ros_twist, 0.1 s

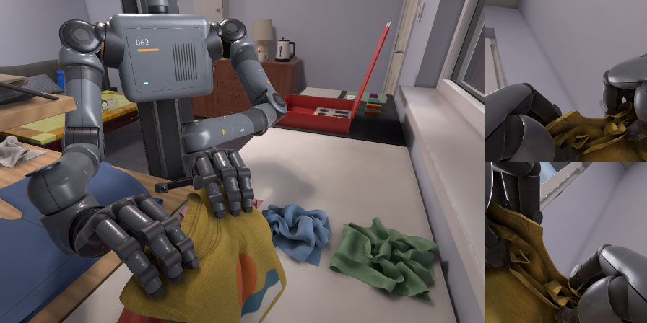R 793 -136 976, 86 44 -28, 24 13 96, 3, tips 17 43 121, 25 62 125, 6 63 126, -13 55 121. L 735 -64 982, 96 -9 -27, -27 0 -96, 4, tips 18 -40 122, 25 -61 126, 6 -60 125, -13 -54 122. Base. Camera 989 -154 1199, -80 37 -47, 42 91 0

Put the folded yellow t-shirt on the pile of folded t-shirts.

right_twist: {linear: {x: 0.061, y: -0.035, z: -0.006}, angular: {x: -0.05, y: 0.08, z: 0.09}}
right_gripper: {position: 0.000}
right_thumb: {thumb_x: 0.000, thumb_y: 0.000, thumb_z: 0.000}
right_index: {index_x: 0.000, index_y: 0.000, index_z: 0.000}
right_middle: {middle_x: 0.000, middle_y: 0.000, middle_z: 0.000}
right_ring: {ring_x: 0.000, ring_y: 0.000, ring_z: 0.000}
left_twist: {linear: {x: 0.033, y: -0.044, z: -0.005}, angular: {x: 0.01, y: 0.07, z: 0.12}}
left_gripper: {position: 0.000}
left_thumb: {thumb_x: 0.000, thumb_y: 0.000, thumb_z: 0.000}
left_index: {index_x: 0.000, index_y: 0.000, index_z: 0.000}
left_middle: {middle_x: 0.000, middle_y: 0.000, middle_z: 0.000}
left_ring: {ring_x: 0.000, ring_y: 0.000, ring_z: 0.000}
cmd_vel: {linear: {x: 0.000, y: 0.000}, angular: {z: 0.00}}
